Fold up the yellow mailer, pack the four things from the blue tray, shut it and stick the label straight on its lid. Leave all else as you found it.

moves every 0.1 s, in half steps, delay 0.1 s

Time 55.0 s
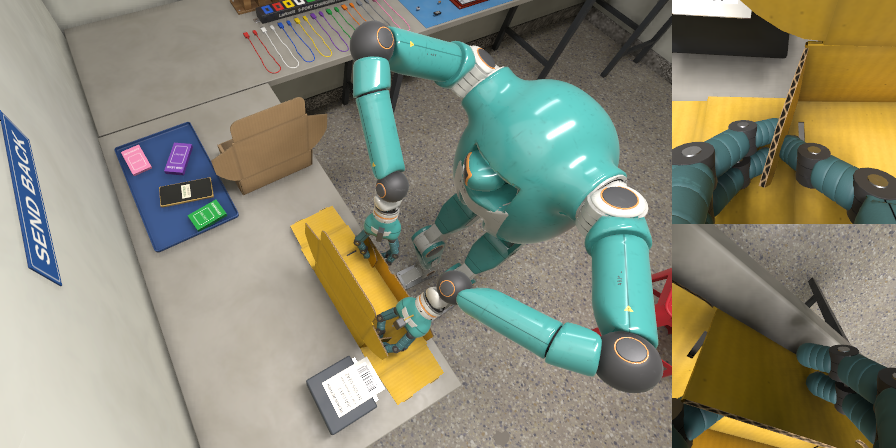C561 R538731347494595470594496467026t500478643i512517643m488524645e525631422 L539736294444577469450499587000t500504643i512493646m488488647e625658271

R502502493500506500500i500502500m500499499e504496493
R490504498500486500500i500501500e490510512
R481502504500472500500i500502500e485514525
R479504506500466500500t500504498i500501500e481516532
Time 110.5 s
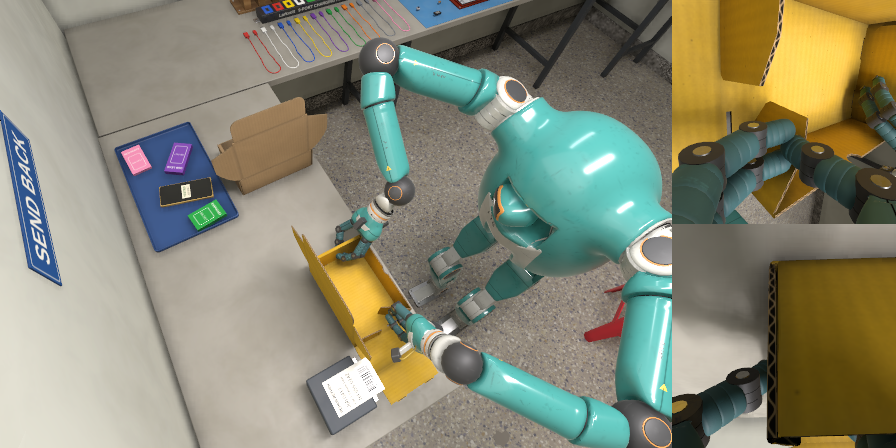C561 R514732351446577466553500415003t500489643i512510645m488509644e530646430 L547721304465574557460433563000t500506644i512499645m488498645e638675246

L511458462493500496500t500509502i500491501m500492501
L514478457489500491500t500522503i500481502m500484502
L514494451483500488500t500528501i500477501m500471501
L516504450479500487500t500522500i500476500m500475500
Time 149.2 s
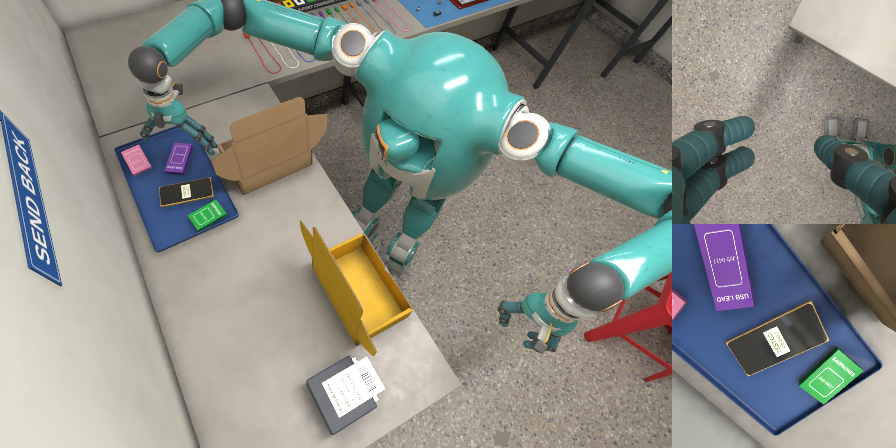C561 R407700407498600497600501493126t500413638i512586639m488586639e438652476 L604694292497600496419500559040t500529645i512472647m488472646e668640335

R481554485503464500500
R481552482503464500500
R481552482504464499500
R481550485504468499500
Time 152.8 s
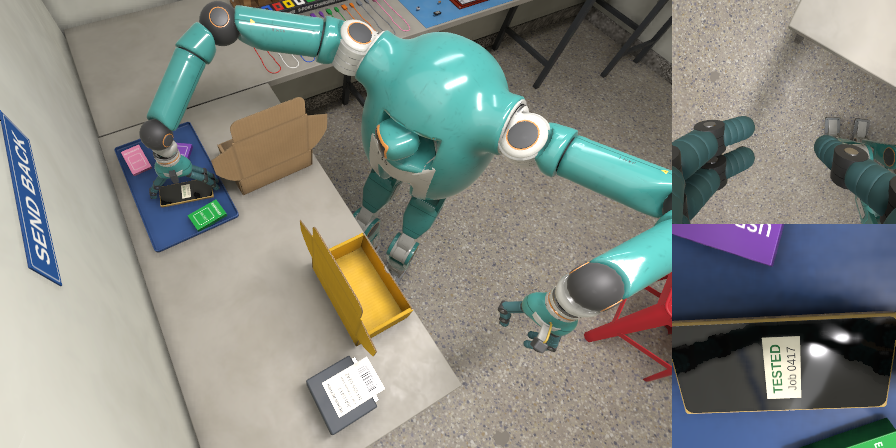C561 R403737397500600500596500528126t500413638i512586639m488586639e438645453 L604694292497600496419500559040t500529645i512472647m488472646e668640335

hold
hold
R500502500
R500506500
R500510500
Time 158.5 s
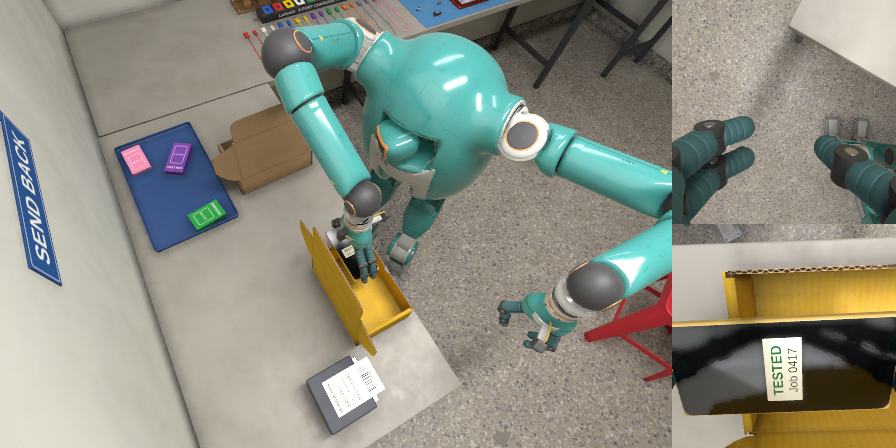C561 R522714339499600501550501413126t500419642i512580643m488580643e486622394 L604694292497600496419500559040t500529645i512472647m488472646e668640335

R529534426e547556453
R519554447i500491504e534558463
R508580471e521560472
R502596490e509562478
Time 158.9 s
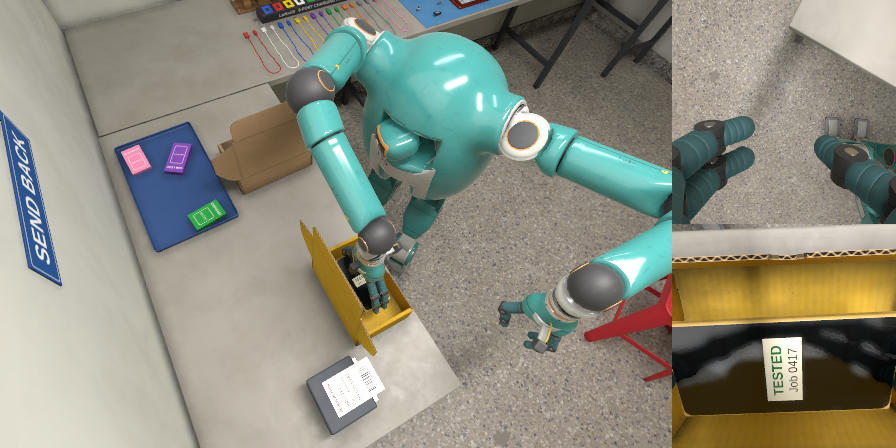C561 R527726327500600502550502413126t500419642i512580643m488580643e494636385 L604694292497600496419500559040t500529645i512472647m488472646e668640334

R499576499497500500500e505544487
R499550501e502526493
R500520500
hold
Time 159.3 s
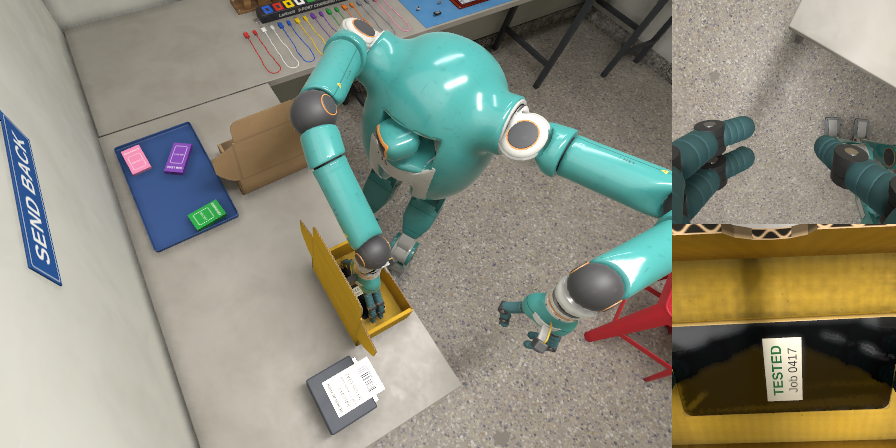C561 R527737327500600500550500413126t500419642i512580643m488580643e495643383 L604694292497600496419500559040t500529645i512472647m488472646e668640334

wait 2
Rt500508503i500494502m500495502
Rt500503501i500498501m500498501
Rt500499500i500501500m500501500
Rt500498499i500502499m500502499
Rt500497498i500503498m500503498
Rt500497498m500503498
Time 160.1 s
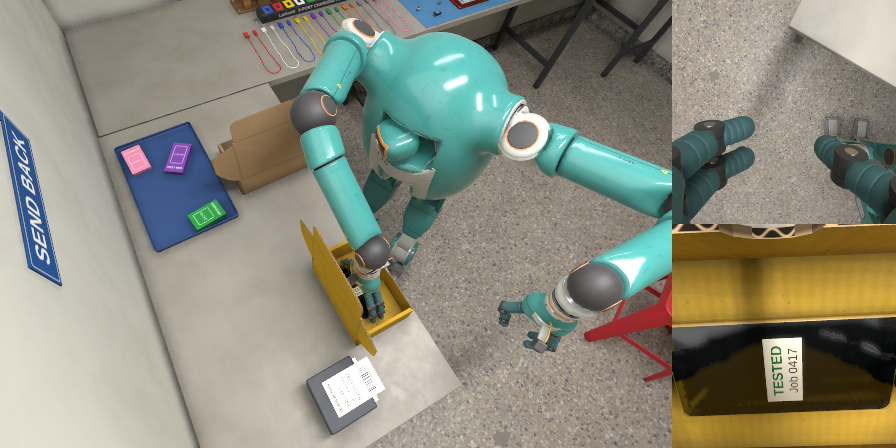C561 R527737327500600500550500413126t500417641i512583642m488583642e495642383 L604694292497600496419500559040t500529645i512472647m488472646e668640335

hold
Rm500501499
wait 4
R500494500
R499454499
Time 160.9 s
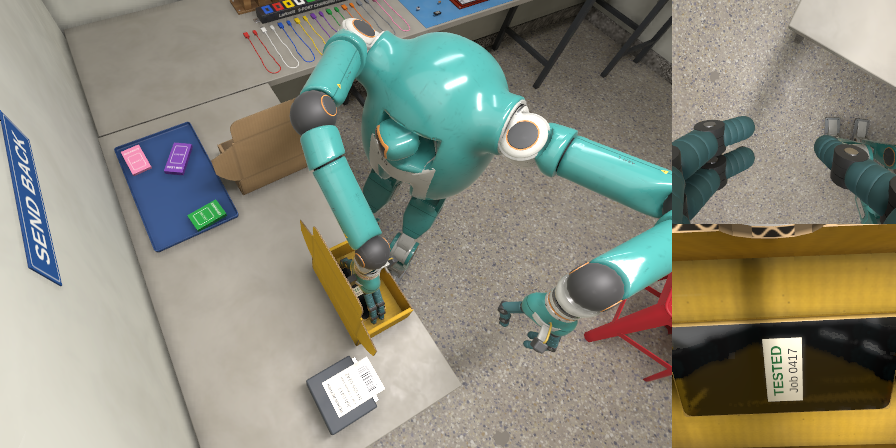C561 R527737327500600500550501413126t500414639i512584641m488584640e495642383 L604694292497600496419500559040t500529645i512472647m488472646e668640335

R497412500t500507504i500495503m500495503
R495402510t500514506i500487506m500487506e488434525
R489416527e482434531
R477446554t500509503i500489504m500489504e463438540
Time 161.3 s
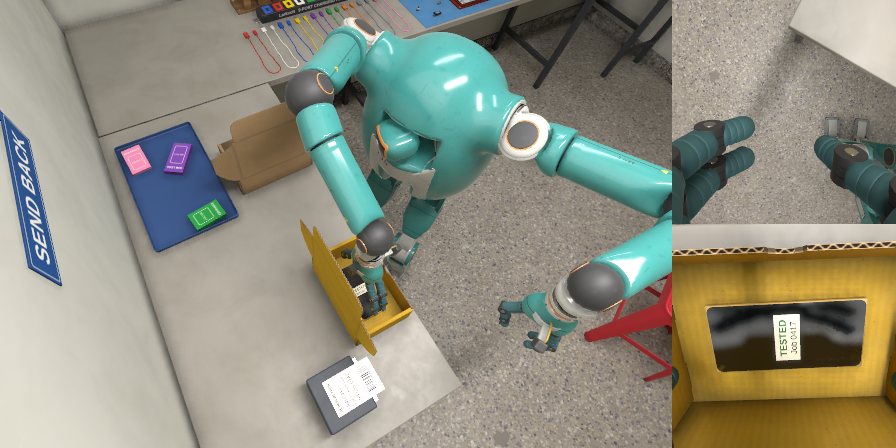C561 R526718329500600500550500413126t500425644i512575645m488575645e492629388 L604694292497600496419500559040t500529645i512472647m488472646e668640335

R465474580i500489501m500490501e448444549
R459490596i500487500m500487500e442448558
R456490599500498500500t500503500i500488500m500488500e443450565
R452494598501494499500t500508500i500488500m500488500e446460565
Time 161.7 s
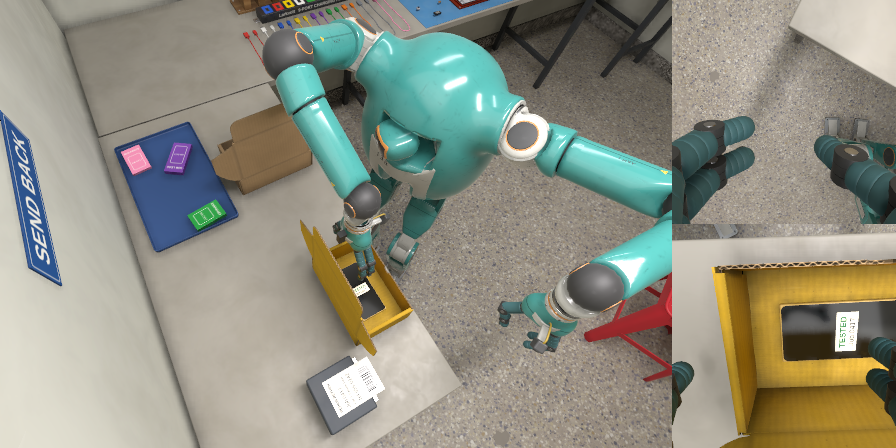C561 R517714348499600499550500413114t500430646i512560647m488561646e480617400 L604694292497600496419500559040t500529645i512472647m488472646e668640335

R445494593503488500500t500511500i500488500m500487500
R434494581503482500500t500510500i500488500m500488500
R423490570501476501500t500509500i500488500m500488500
R412490552501474501500t500508500i500495500m500495500e440498576
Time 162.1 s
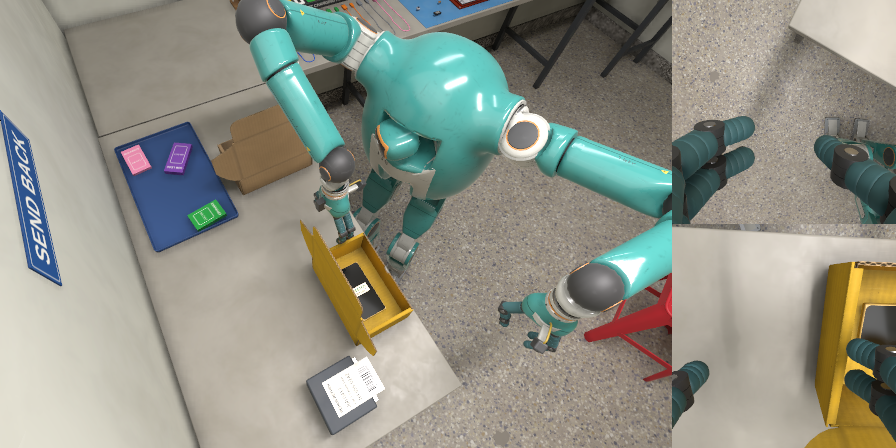C561 R503713366500600500561500420087t500442646i512546647m488546646e466613416 L604694292497600496419500559040t500529645i512472647m488472646e668640335

R404488535501472501500t500509499i500495500m500495500e445506573
R399484521501474501500t500510500i500497500m500496500e450514569
R394484512501474501500t500511500i500497500m500497500e454518562
R391486509501474501500t500501500i500498500m500498500e461520555
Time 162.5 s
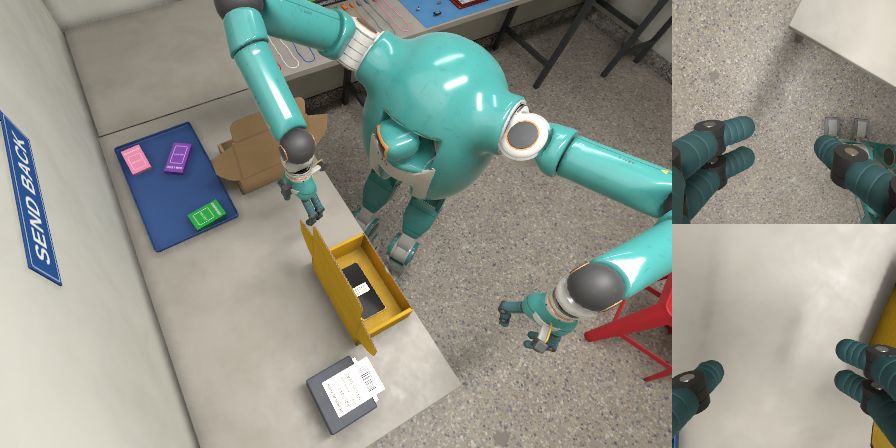C561 R481709372500600500575500434071t500453646i512542647m488541646e455616432 L604694292497600496419500559040t500529645i512472647m488472646e668640335

R391486507501474501500t500503500i500494500m500494500e469520549
R391488507501472501500t500502500i500499500m500499500e472522543
R391490507501472501500t500504500e476522536
R389494508501472501500t500503500i500502500m500502500e479522530
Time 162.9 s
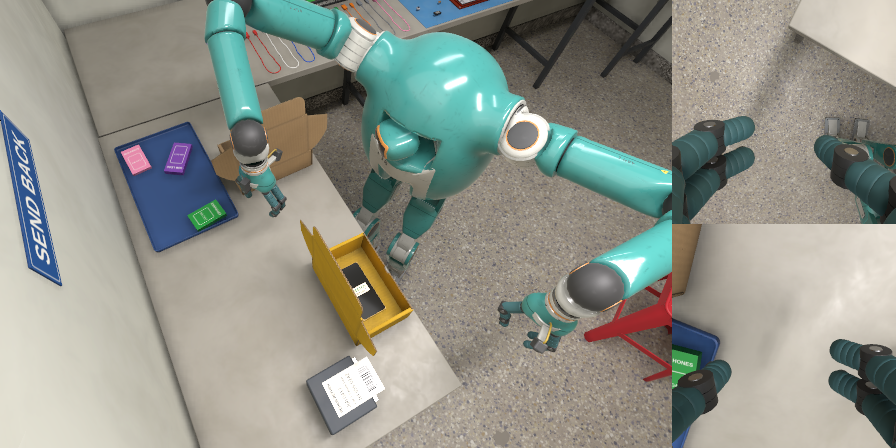C561 R458707373500600500587500451066t500456646i512539647m488539646e448621441 L604694292497600496419500559040t500529645i512472647m488472646e668640335

R389496511501472501500e482524525
R392500511500474500500e484524518 Le501502499
R392502511501474501500
R392502511500472503500
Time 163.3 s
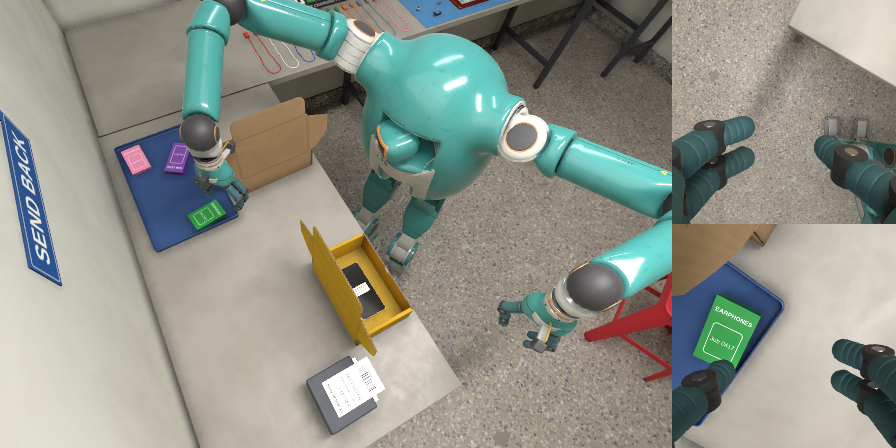C561 R434706375500600500595500469065t500458646i512540647m488540646e445626445 L604693292497600495419500558040t500529645i512472647m488472646e668640335

R396514518501474501500
R402506527499476501500e490522510
R411506537499480501500e491516508
R423508550501484501500
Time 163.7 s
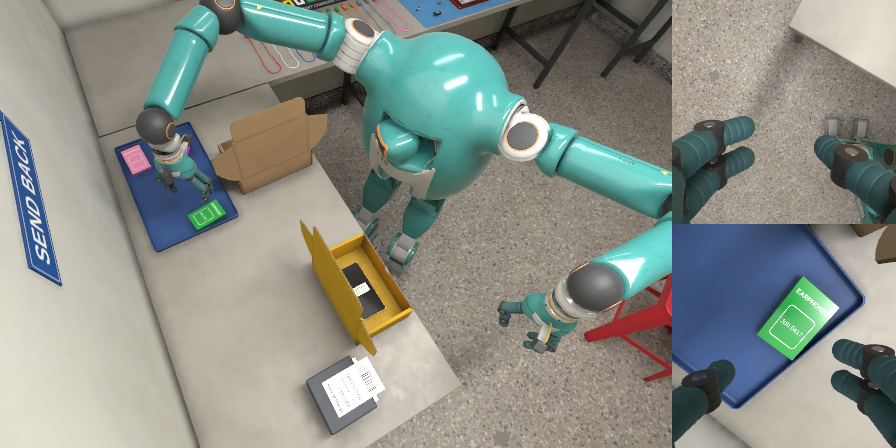C561 R413708380500600500599500486065t500458646i512540647m488540646e442632446 L604694292497600496419500559040t500529645i512472647m488472646e668641334

R433508560501486501500
R445512573500490500500
R456514585500494500500
R466514595
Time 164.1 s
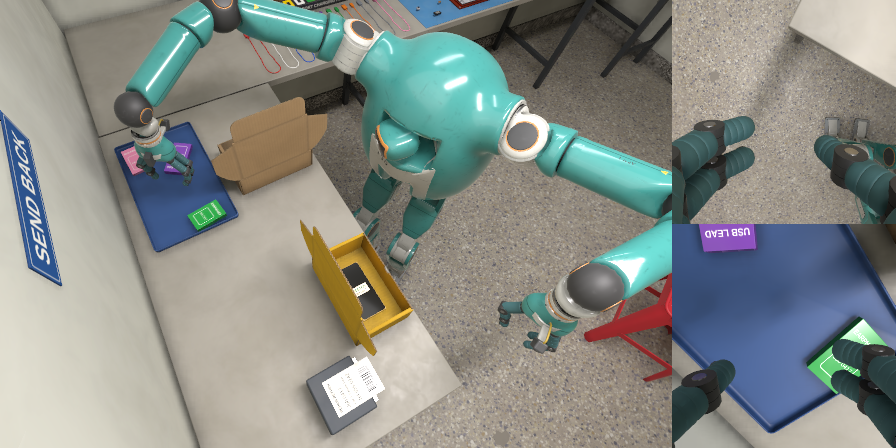C561 R400711395500600500600500494065t500458646i512540647m488540646e440635456 L604694292497600496419500559040t500529645i512472647m488472646e668641334

R473514602e503498577
R474514607
R474512607
R475516608
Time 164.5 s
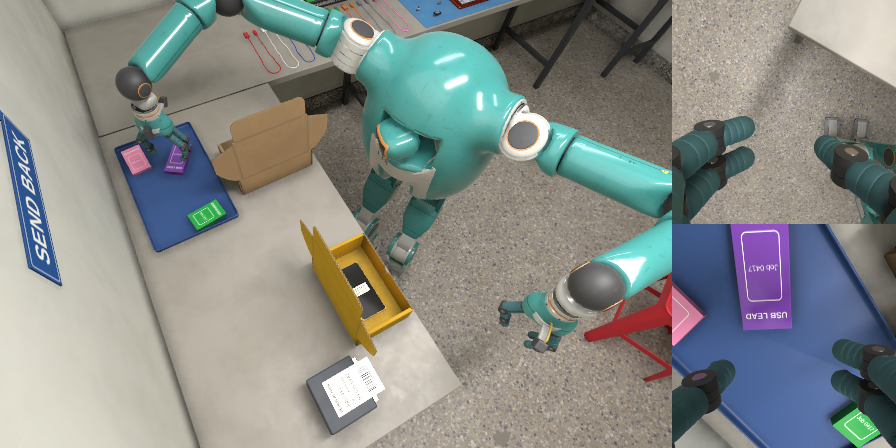C561 R394714418500600500600500494065t500458646i512540647m488540646e441636472 L604694292497600496419500559040t500529645i512472647m488472646e668641334

R476514600
R487508562
hold
R500500500501498501500
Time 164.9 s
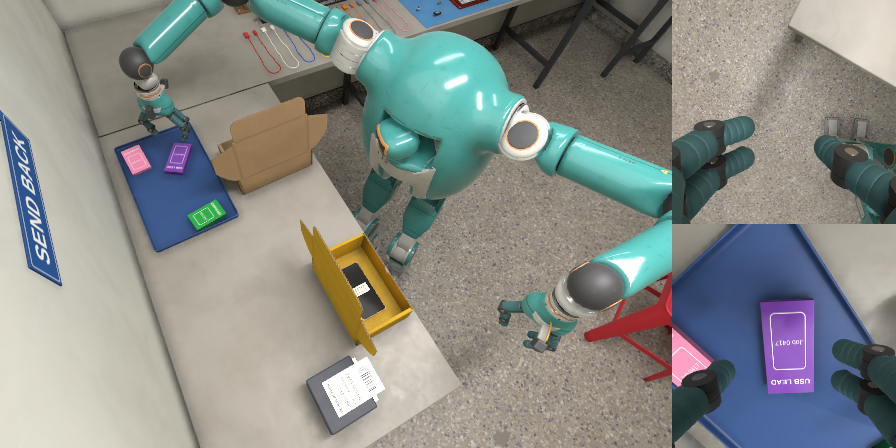C561 R391716432500600499600500494065t500458646i512540647m488540646e443638482 L604694293497600496419500559040t500529645i512472647m488472646e668641334

hold
hold
R501532483t500499500i500502500m500502500
R501564469
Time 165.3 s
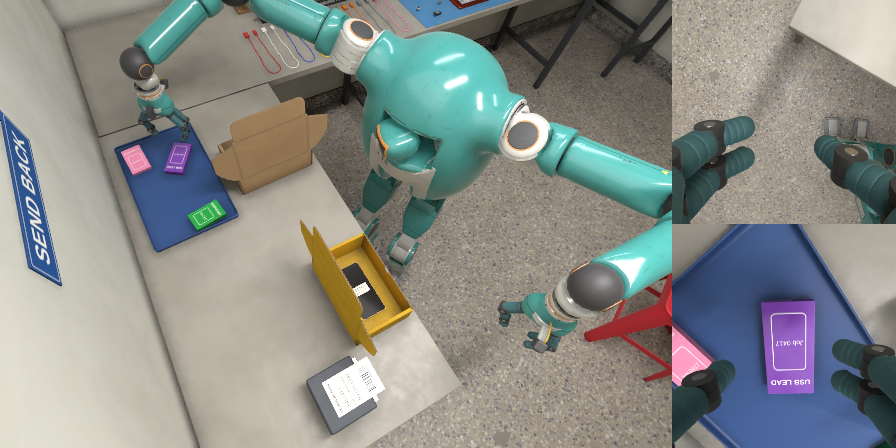C561 R391718431499600500600501495065t500458646i512540647m488540646e442638480 L604694293497600496419500559040t500529645i512472647m488472646e668641334

R502574470i500502500m500502500e484514460
R502564479t500499500e488512464
R500552489
R500544497
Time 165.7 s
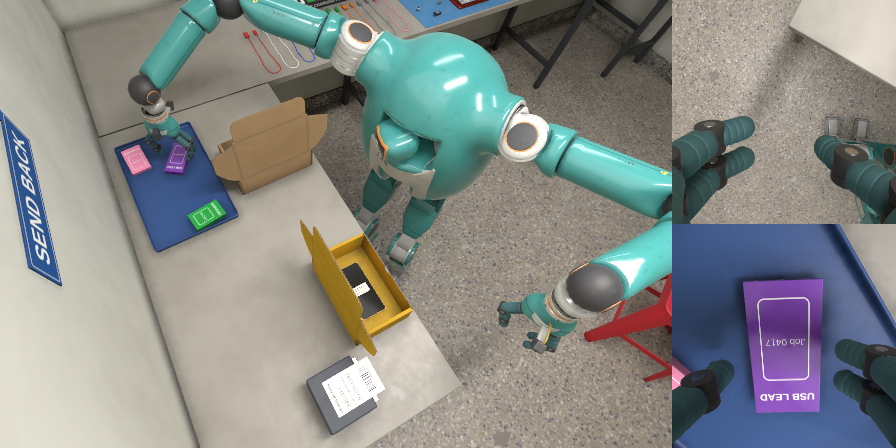C561 R391732426500600500600501494068t500457646i512542647m488542646e440641472 L604694292497600496419500559040t500529645i512472647m488472646e668641334

R500526500
hold
hold
Rt500504500i500496500m500496500
Rt500512500i500488500m500488500
